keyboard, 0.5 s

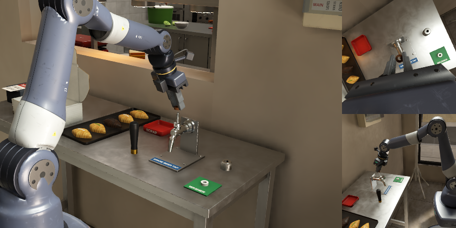R 32 386 1218, 31 91 28, 65 1 -76, 20. Base. Camera 576, 1 33 95, 100 -3 0

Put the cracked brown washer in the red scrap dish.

> a23 f3 w95 i1 q7 l1 x8
